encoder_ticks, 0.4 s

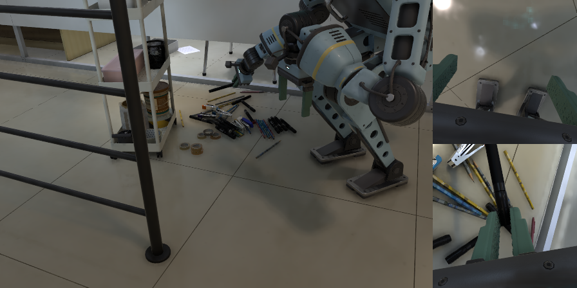R joints 9 19 23 80 -21 -36 13, 194 -653 140, 13 -67 -73, -7 -74 67, 15. L joints 66 27 -64 135 31 -115 78, 336 99 363, 0 0 -100, 0 -100 0, 110. Torso joints 23. Camera 866 964 812, -29 -82 -49, -93 35 -4
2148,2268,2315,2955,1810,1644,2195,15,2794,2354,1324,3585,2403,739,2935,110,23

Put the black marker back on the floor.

2161,2172,2407,2954,1873,1681,2315,9,2794,2354,1324,3586,2403,739,2935,110,23
